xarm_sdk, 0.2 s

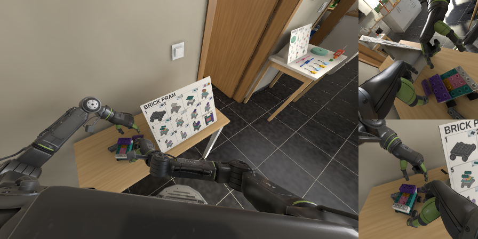R 292 255 862, -9 72 -69, 99 13 0, 57, tips 15 -2 124, 15 96 126, 7 43 73, -10 40 65, -21 39 59. L 390 307 866, -3 1 -100, -20 98 1, 48, tips 15 -4 124, 15 -91 126, 7 -44 74, -10 -41 65, -21 -40 59. Base. Camera 95 11 1423, 59 6 -81, 11 -99 0
right.set_servo_cartesian([292.2, 255.3, 861.6, -179.9, -46.3, 97.2])
right.set_gripper_position(501)
right.move_thumb(15.2, -2.1, 124.3)
right.move_index(15.1, 95.9, 125.8)
right.move_middle(6.6, 43.2, 73.2)
right.move_ring(-10.1, 40.4, 64.9)
right.move_little(-21.4, 39.0, 58.9)
left.set_servo_cartesian([390.5, 307.3, 865.9, 179.3, -1.8, -168.3])
left.set_gripper_position(423)
left.move_thumb(14.7, -4.4, 124.4)
left.move_index(14.9, -90.6, 125.9)
left.move_middle(6.5, -43.6, 74.3)
left.move_ring(-9.8, -41.0, 65.3)
left.move_little(-21.4, -39.6, 59.0)
base.move(0.0, 0.0, 0.0)

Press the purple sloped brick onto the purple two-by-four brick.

right.set_servo_cartesian([266.3, 256.1, 873.9, -179.9, -46.3, 97.3])
right.set_gripper_position(498)
right.move_thumb(14.9, -2.0, 124.3)
right.move_index(14.6, 96.2, 125.8)
right.move_middle(6.6, 43.3, 73.4)
right.move_ring(-10.1, 40.5, 65.5)
right.move_little(-21.0, 39.1, 58.9)
left.set_servo_cartesian([402.5, 301.5, 835.2, 179.4, 3.2, -167.1])
left.set_gripper_position(478)
left.move_thumb(14.7, 0.0, 124.2)
left.move_index(15.0, -94.2, 125.6)
left.move_middle(6.5, -43.6, 73.8)
left.move_ring(-9.8, -40.0, 66.0)
left.move_little(-20.6, -38.7, 59.8)
